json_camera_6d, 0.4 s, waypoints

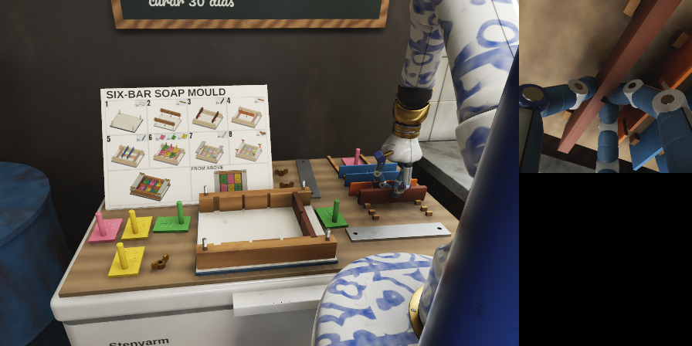R 338 42 864, -1 89 46, -13 -46 88, 5, tips 0 -15 145, 5 7 143, -5 7 142. Base. Camera 1336, 1 -89 -46
{"arm": {"position": [0.338, 0.042, 0.864], "rotation": [-0.991, 0.052, -0.122, -0.132, -0.460, 0.878], "gripper": 0.005, "thumb": [0.000, -0.015, 0.145], "index": [0.005, 0.007, 0.143], "middle": [-0.005, 0.007, 0.142]}, "base": [0.000, 0.000, 0.000]}

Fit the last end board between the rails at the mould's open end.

{"arm": {"position": [0.326, -0.005, 0.835], "rotation": [-0.996, 0.031, -0.081, -0.086, -0.465, 0.881], "gripper": 0.024, "thumb": [0.000, 0.012, 0.127], "index": [-0.021, -0.013, 0.118], "middle": [0.021, -0.012, 0.118]}, "base": [0.000, 0.000, 0.000]}
